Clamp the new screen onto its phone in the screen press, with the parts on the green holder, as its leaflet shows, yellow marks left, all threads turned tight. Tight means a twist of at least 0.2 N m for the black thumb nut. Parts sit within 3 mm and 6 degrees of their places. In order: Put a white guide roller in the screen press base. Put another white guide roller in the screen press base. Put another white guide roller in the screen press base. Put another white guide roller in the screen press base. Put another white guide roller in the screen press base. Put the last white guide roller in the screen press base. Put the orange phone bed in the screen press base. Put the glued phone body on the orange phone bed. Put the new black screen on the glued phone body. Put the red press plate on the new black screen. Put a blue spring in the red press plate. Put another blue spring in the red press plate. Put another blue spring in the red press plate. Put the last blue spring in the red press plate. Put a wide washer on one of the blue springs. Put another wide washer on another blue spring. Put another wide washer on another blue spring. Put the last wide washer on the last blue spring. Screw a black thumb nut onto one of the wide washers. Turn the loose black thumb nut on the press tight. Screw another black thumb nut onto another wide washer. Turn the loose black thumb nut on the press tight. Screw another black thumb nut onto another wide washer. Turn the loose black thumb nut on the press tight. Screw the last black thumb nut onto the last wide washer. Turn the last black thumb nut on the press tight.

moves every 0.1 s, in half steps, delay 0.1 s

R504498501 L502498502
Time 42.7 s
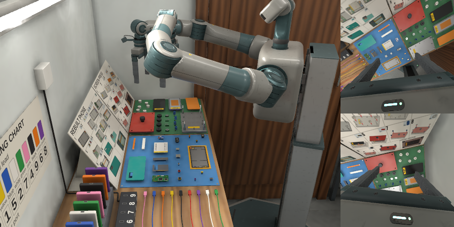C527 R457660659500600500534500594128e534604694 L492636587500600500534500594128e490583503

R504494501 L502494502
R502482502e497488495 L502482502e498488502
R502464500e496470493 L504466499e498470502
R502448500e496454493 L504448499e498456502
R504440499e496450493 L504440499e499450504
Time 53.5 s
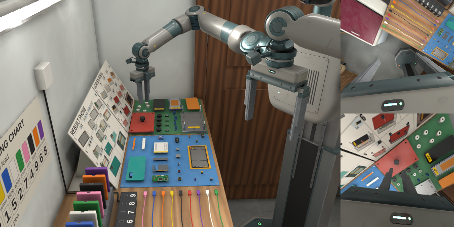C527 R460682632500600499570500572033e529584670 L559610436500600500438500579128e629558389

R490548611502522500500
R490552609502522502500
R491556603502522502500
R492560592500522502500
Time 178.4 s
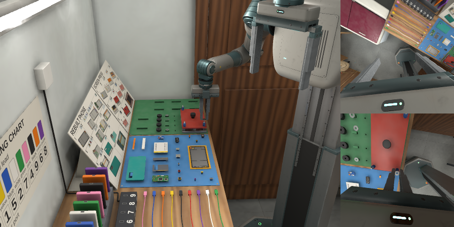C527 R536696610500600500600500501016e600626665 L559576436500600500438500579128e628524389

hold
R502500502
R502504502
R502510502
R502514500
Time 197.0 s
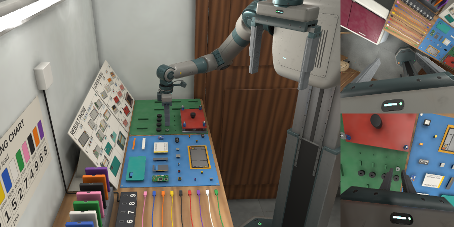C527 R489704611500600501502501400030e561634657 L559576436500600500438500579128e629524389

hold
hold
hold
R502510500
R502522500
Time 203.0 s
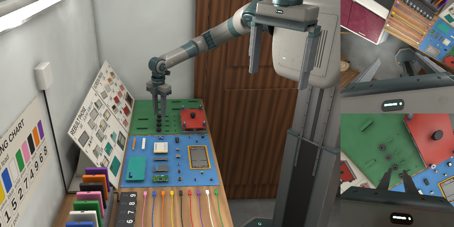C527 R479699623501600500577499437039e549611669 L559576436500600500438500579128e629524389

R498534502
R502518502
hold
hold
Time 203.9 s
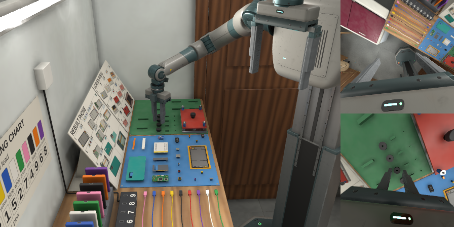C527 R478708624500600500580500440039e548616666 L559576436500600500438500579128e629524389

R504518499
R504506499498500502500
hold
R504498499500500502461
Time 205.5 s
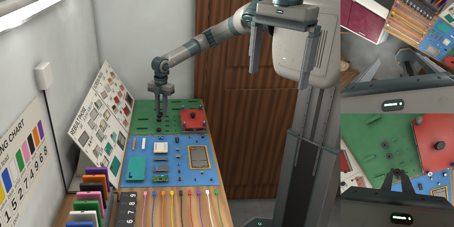C527 R484695622499600500589501455026e551609671 L559576436500600500438500579128e629524389

R622458470500456498500e569492523
R624468470500456498500e590528508
R626474469500456498500e600546498
R626482469502458500500e605552491
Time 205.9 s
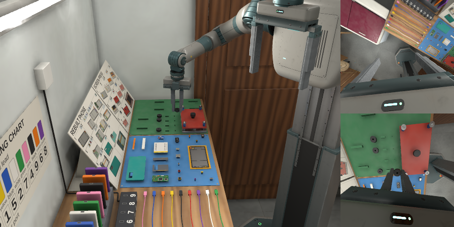C527 R505688617499600499598500481026e564607676 L559576436500600500438500579128e629524389

R626488469502458500500e591530496
R620502469500458500500e578514499
R610516471500456498500e578520492
R585534479500456498500e561520490
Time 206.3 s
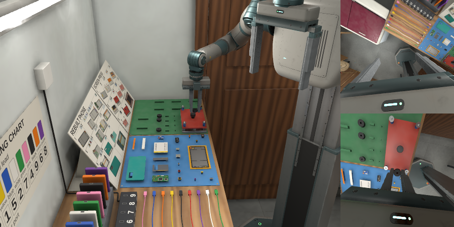C527 R527687611499600500600501508026e582613675 L559576436500600500438500579128e629524389

R556546485500460498500
R527544494500472500500
R512532497
R504516501
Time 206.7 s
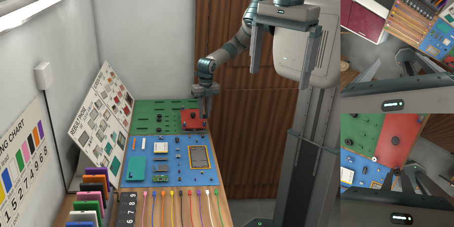C527 R536694608500600500596500529026e590615673 L559576436500600500438500579128e628524389

R502506502
hold
hold
hold
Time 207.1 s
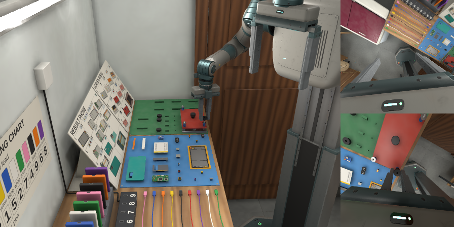C527 R536696608500600500595500530026e590616673 L559576436500600500438500579128e628524389

R502502500
R502506500
R502508500
R502508500
R500508500
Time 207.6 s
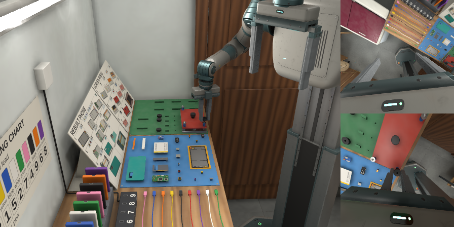C527 R536697608500600500595500530026e590616673 L559576436500600500438500579128e628524389

R500508502
R502508500
hold
hold
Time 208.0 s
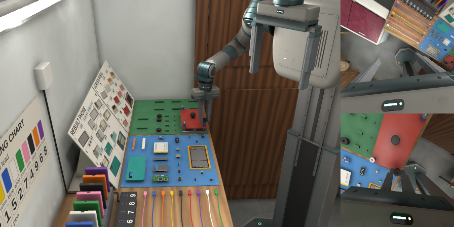C527 R536699608500600500595500530026e590617672 L559576436500600500438500579128e628524389

R502502500500546500505
R502502500500592500500
R502502500500624500500e585596421
R502502500498630500500
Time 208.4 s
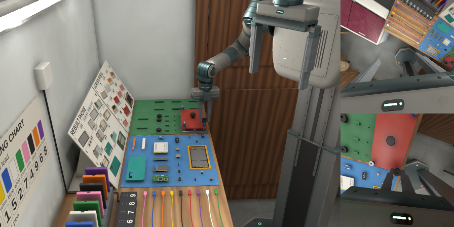C527 R536699608500600500600500506026e595622669 L559576436500600500438500579128e628524389

R502502500498632500500e579600396
R502502500498632500500
R502502500500630500500
R504502499500628500500e539568401
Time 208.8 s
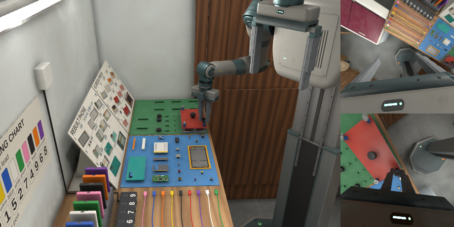C527 R536699608500600500574500432026e609639652 L559576436500600500438500579128e628524389

R504502499500628500500e522542435
R504502499500628500500e511520467
R504502499500626500500e502506489
R504502499500626500500e502506491
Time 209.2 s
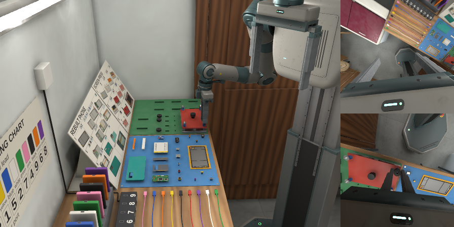C527 R536699609500600500504500400026e613648639 L559576436500600500438500579128e628524389

R503502497500626500500e500502498
R503502497500626500500e498500502
R503502497498626500500e498500502
R503502497498626500500e500504498
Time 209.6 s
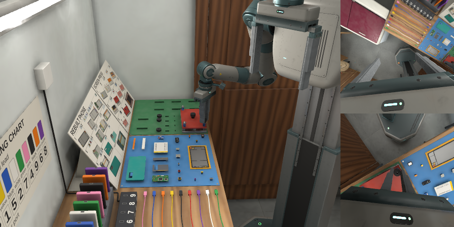C527 R536699609500600501433500426026e613648638 L559576436500600500438500579128e628524389

R503502497498626500500e500502498
R503502497498628500500e497496505
R503502497498628500500e500500498
R502502498498626500500e507520468
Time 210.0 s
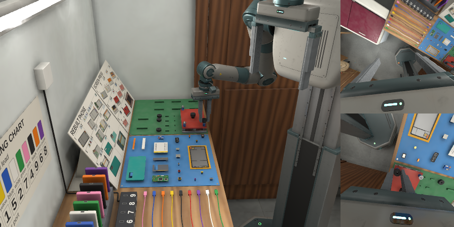C527 R536699609500600501400500505026e613648639 L559576436500600500438500579128e628524389

R502502498498626500500
R502502498500630500500
R502502498500616500500e510556383
R502502498500574500500
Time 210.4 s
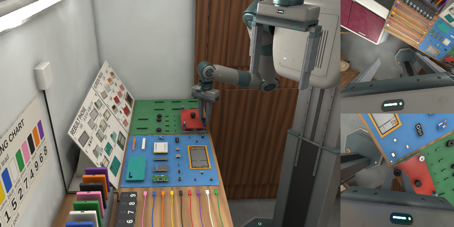C527 R536699609500600501426500567026e615654627 L559576436500600500438500579128e628524389

hold
hold
R502502498498502500500
hold
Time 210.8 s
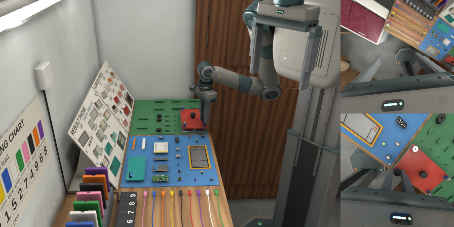C527 R536699609501600501450499587026e615658618 L559576436500600500438500579128e628524389

R502502498498484500510
R502502498498440500509
R500500500500400500500
R500498502500376500500
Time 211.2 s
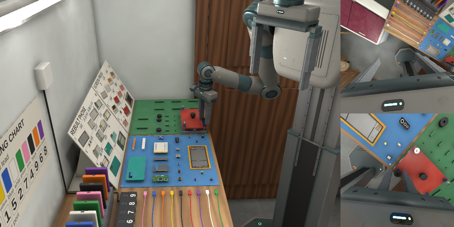C527 R536699608500600501440500580035e616657622 L559576435500600500438500579128e629524389

R503498503498368500500
R502498502498366500500e459412634
R502498500498366500500
R502498500498366498500
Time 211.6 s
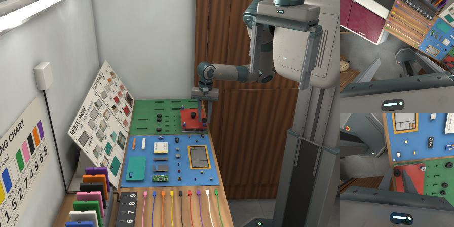C527 R536699609500600501401500514035e611644645 L559576436500600500438500579128e629524389

R502498500498366498500
R502498500498366498500e417398597
R502496500498366500500
R504496499498366500500e400394574
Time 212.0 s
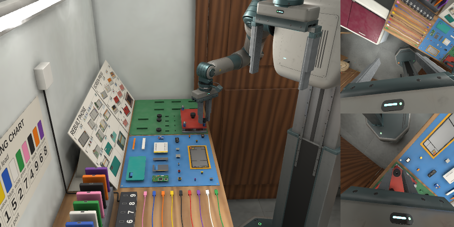C527 R536699608500600501431501428035e594622669 L559576436500600500438500579128e628524389

R504498499498368500500
R504498499498368500500e384394549
R502498500498368500500
R502498500500366498500
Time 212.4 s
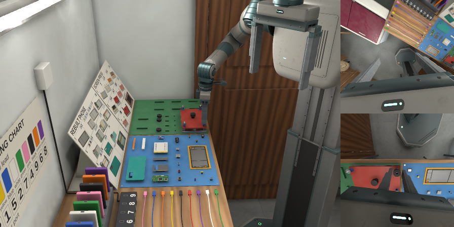C527 R536699608499600501497501400035e580608677 L559576436500600500438500579128e628524389

R502498500500366498500e366402508
R502498500500366500500e389420501
R504496501500368500500e436452496
R504498501500368500500e475482498
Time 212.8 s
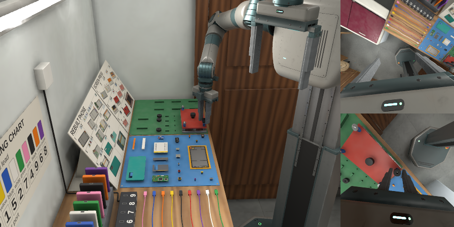C527 R536699608500600500572500431035e558591680 L559576436500600500438500579128e629524389

R506496501500368498500e494496499
R504498501500366498500e498500500
R502498500500366500500e496500499
R502498500500366500500e496500499
